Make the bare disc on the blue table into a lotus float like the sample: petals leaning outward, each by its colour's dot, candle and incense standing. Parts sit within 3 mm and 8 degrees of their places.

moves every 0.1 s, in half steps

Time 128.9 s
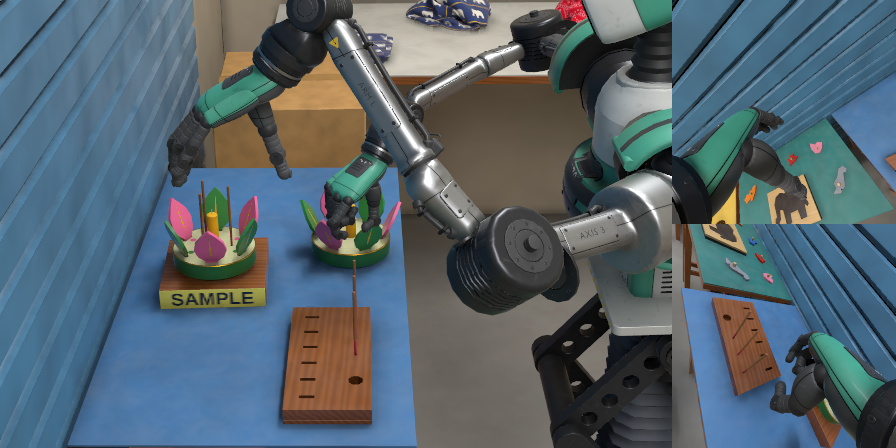C527 R504718650494600497426494433020t517523607i517571608m506543574r490540566l478539560e587657722 L467633539499600500600501497096t515512623i521394624m504394625r487393622l472396602e542642498

R501512443
R503524474
R501518494
R502510498
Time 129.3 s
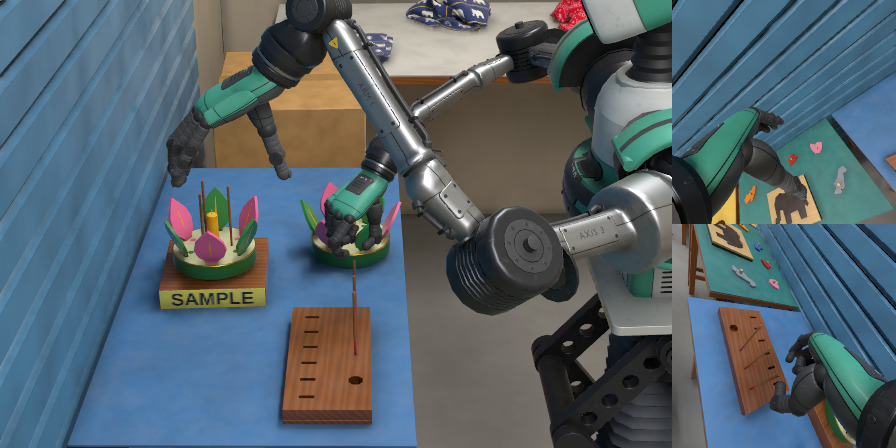C527 R504721642494600496428493431020t517523607i517571608m506543574r490540566l478539560e582660720 L467633539499600500600501497096t515512623i521394624m504394625r487393622l472396602e542642498

hold
R500500500
hold
hold
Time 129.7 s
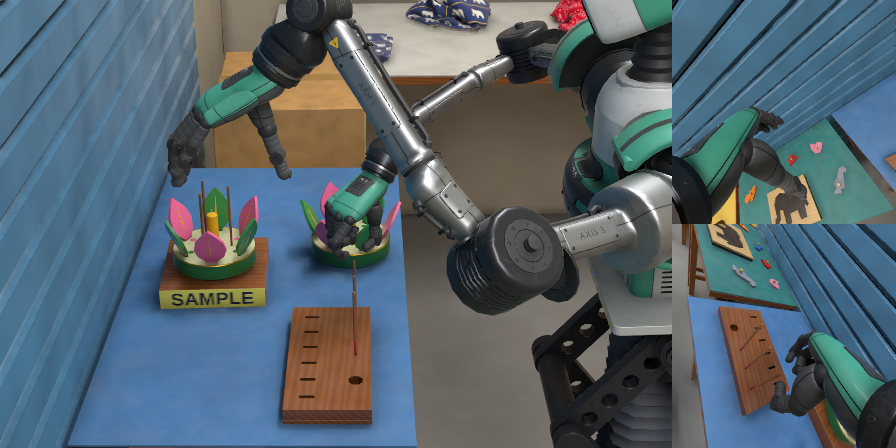C527 R504722642494600495428493431020t517523607i517571608m506543574r490540566l478539560e582661720 L467633539499600500600501497096t515512623i521394624m504394625r487393622l472396602e542642498

R494520501t500503500i500497500
R489540502t501505500i501495500
R492544500500498498500
R498536502i500495500
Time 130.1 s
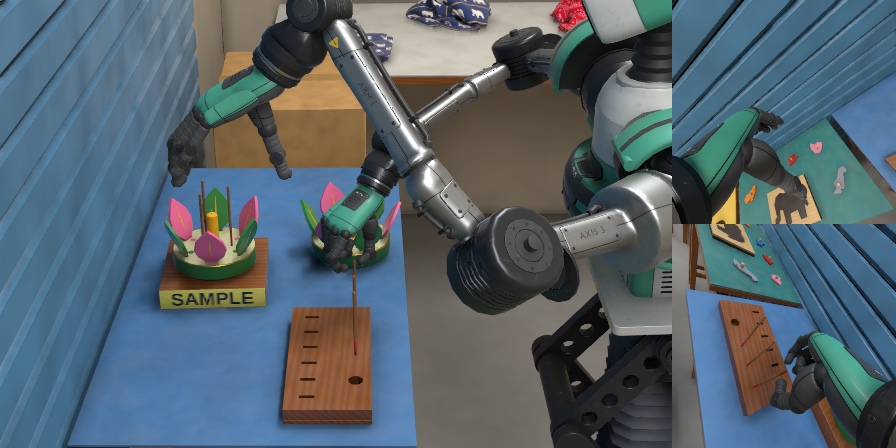C527 R502729642495600496428493431013t518527607i518567608m506543574r490540566l478539560e581663719 L467633539499600500600501497096t515512623i521394624m504394625r487393622l472396602e542642498

R500522500500500500500t500502500i500496500
R502510500
Rt500502500
Rt500499499i500498499
R500500500t500503498i501495498m500500498r500500499l500500499
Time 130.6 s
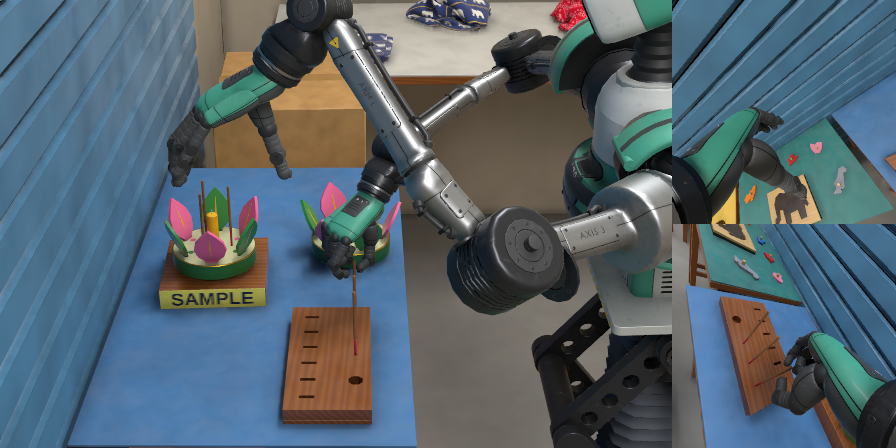C527 R503731642495600495428493431009t518529607i518563608m506543574r490540566l478539560e581664718 L467633539499600500600501497096t515512623i521394624m504394625r487393622l472396602e542642498

Rt500500499i500499500m500501500r500500501l501500500
Rt500504499i500496499m500500499r500500499l501500499
Rt500501501i500502501m500500501r500500501l501500500
Ri500498501m500500501
Rt500503501i500496501
Rt500504500
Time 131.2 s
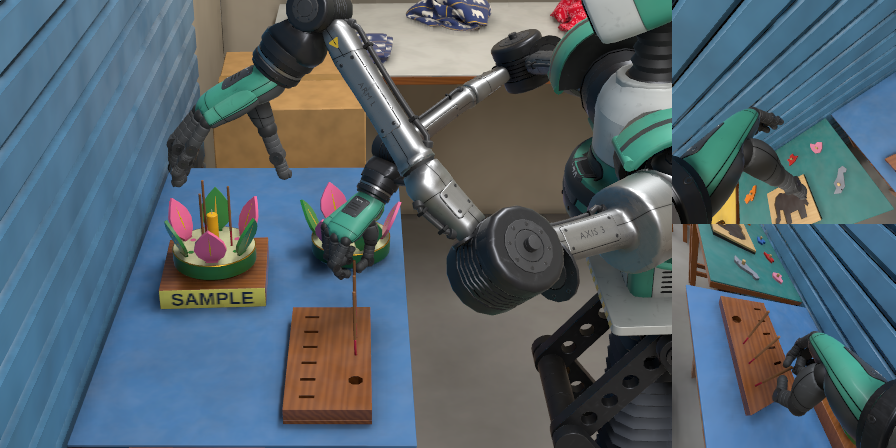C527 R503731642495600495428493431005t517532606i518560608m506543574r490540566l479539559e581664718 L467633539499600500600501497096t515512623i521394624m504394625r487393622l472396602e542642498

Rt500504500i501494500
Rt500503500i501494500
Rt500502500i501495499
Rt500502500i500496499
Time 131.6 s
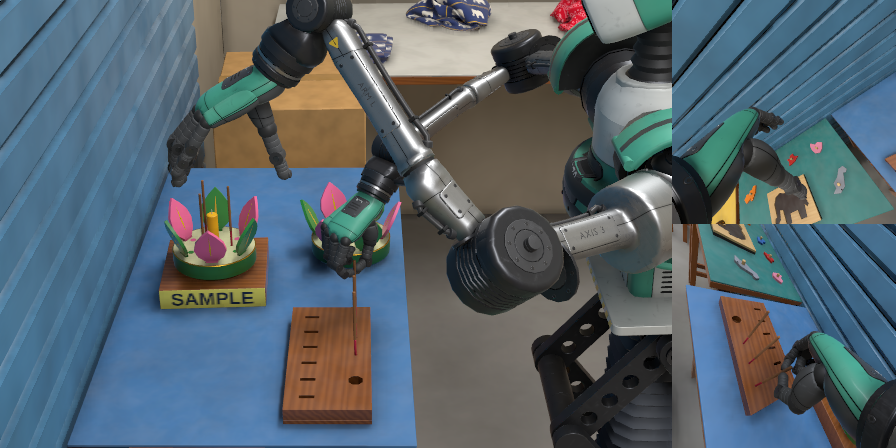C527 R502731642495600495428493431000t518536607i519553609m506543574r490540566l479539559e581664718 L467633539499600500600501497096t515512623i521394624m504394625r487393622l472396602e542642498

Rt500499499i500498499
Rt500501498i500496498m500500498r500500498l500500499
Rt501504497i501495497m500500497r500500497l500500497
R500498500m500500497
